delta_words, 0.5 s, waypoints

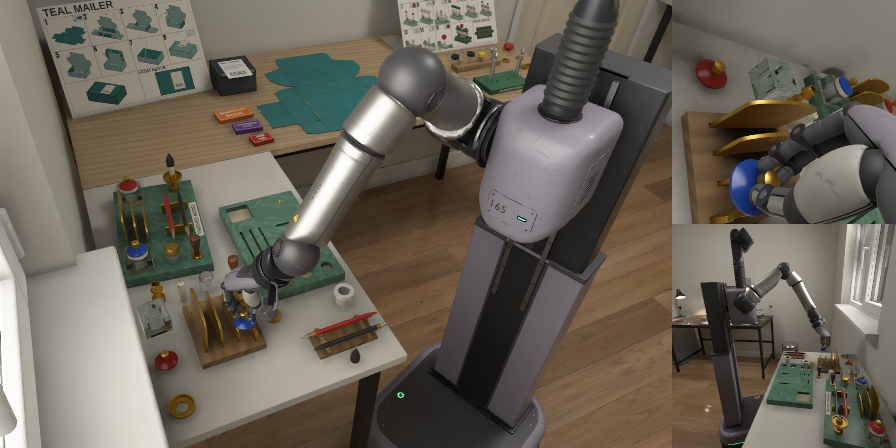R -119 753 630, 1 100 0, -91 0 42, 7, tips 13 27 104, 20 46 106, 5 47 106, -8 35 51. Base. Camera 854, 4 65 76, 100 -6 0

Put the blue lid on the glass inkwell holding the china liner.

R right 30 up 17 away 114 cw 22 close 7t500505499i500498499m500496498r500500499 B500500500
